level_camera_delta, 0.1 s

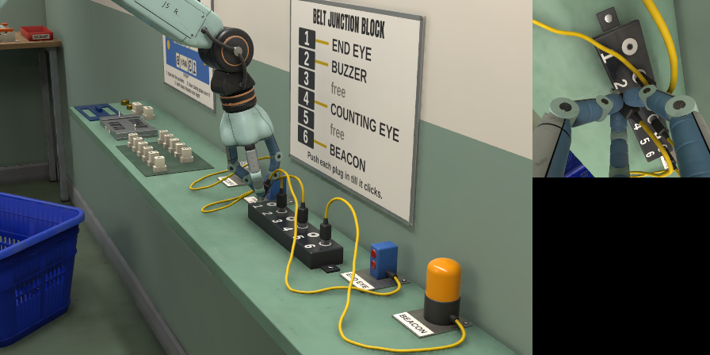R -11 427 1319, 23 97 8, 88 -17 -45, 6, tips 0 -7 143, 12 4 144, -13 4 145. Base. Camera 509, 0 30 95, 100 0 0

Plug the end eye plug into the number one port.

R502502525487484477502t500514491i476489484m526488482 B500500500
